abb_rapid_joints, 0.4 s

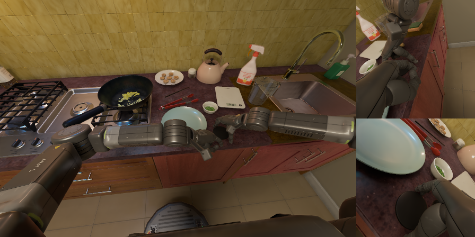R joints 86 69 -112 115 51 -39 45, 431 -281 16, -3 -1 -100, 94 34 -3, 96, tips 15 -12 123, 24 106 124, 6 107 125, -10 40 66, -21 39 59. L joints 66 13 -86 113 47 -58 51, 301 -160 76, -16 -22 -96, -56 82 -9, 0, tips 33 -78 95, 29 -110 121, 6 -40 64, -10 -38 59, -22 -38 54. Torso joints 379. Base. Head -6 48. Camera 71 -11 559, 66 -7 -75, -10 -99 0
T_ROB_R: MoveAbsJ [86.3,69.2,-111.7,115.0,51.5,-38.9,44.9], vmax, fine, tool0;
T_ROB_R: g_MoveTo 96.0;
T_ROB_R: Set_thumb [14.6,-12.3,122.8];
T_ROB_R: Set_index [24.1,106.1,124.2];
T_ROB_R: Set_middle [6.3,107.0,125.3];
T_ROB_R: Set_ring [-9.6,40.2,66.1];
T_ROB_R: Set_little [-21.4,39.5,59.4];
T_ROB_L: MoveAbsJ [65.8,13.1,-85.6,113.1,47.2,-57.9,51.0], vmax, fine, tool0;
T_ROB_L: g_MoveTo 0.0;
T_ROB_L: Set_thumb [33.0,-77.7,94.6];
T_ROB_L: Set_index [29.0,-109.9,121.2];
T_ROB_L: Set_middle [5.6,-40.1,63.6];
T_ROB_L: Set_ring [-9.9,-37.8,58.9];
T_ROB_L: Set_little [-22.3,-37.5,54.4];
Set_torso [378.5];
Set_base [0.0,0.0,0.0];
Set_head [-5.9,48.0];

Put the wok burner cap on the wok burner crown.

T_ROB_R: MoveAbsJ [85.5,74.1,-111.8,119.4,49.4,-39.2,44.7], vmax, fine, tool0;
T_ROB_R: Set_thumb [14.6,-12.4,122.7];
T_ROB_R: Set_index [24.1,106.2,124.2];
T_ROB_R: Set_middle [6.3,106.5,125.4];
T_ROB_R: Set_ring [-9.7,40.1,65.6];
T_ROB_R: Set_little [-21.2,39.5,59.5];
T_ROB_L: MoveAbsJ [65.7,13.0,-85.6,112.9,47.2,-57.9,50.9], vmax, fine, tool0;
T_ROB_L: Set_thumb [32.7,-78.5,95.1];
T_ROB_L: Set_index [29.0,-109.4,121.7];
T_ROB_L: Set_ring [-10.1,-37.1,59.1];
T_ROB_L: Set_little [-22.0,-36.9,54.2];
Set_base [0.0,0.2,0.0];
